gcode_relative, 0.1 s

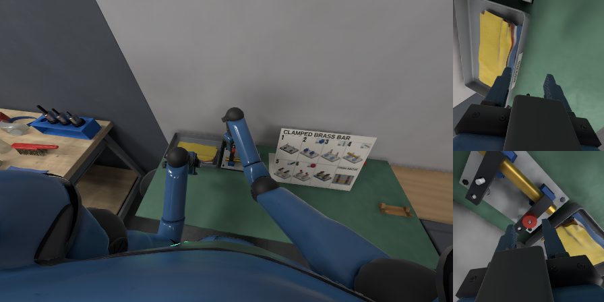R 601 48 968, 6 -1 -100, -78 63 -5, 46. L 445 220 973, 37 0 -93, -92 -8 -37, 58. Base. Head 9 54. Camera 102 11 1621, 57 9 -81, 15 -99 0

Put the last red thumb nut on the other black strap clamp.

T1 G91 G1 X-4.2 Y-4.0 Z1.5 A-0.7 B-0.5 C3.6 S53.8
